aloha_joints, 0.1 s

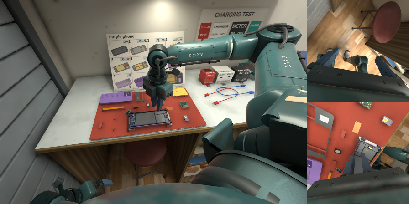R joints 115 65 -117 118 -82 81 -50, 392 -289 931, -1 1 -100, -99 -17 1, 21. L joints 6 24 -41 113 -147 80 -130, 325 54 689, 10 -38 -92, 4 -92 38, 110. Torso joints 355. Base. Head -37 42. Camera 96 -50 1291, 60 -45 -67, -60 -80 0
[0.101, 0.424, -0.724, 1.976, -2.564, 1.395, -2.267, 1.00, 1.999, 1.137, -2.047, 2.053, -1.440, 1.419, -0.876, 0.19, 0.355, 0.000, 0.000, 0.000, -0.639, 0.728]

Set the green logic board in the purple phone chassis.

[0.100, 0.423, -0.724, 1.974, -2.566, 1.393, -2.268, 1.00, 2.040, 1.264, -2.085, 2.043, -1.466, 1.458, -1.280, 0.41, 0.356, 0.000, 0.000, 0.000, -0.638, 0.728]
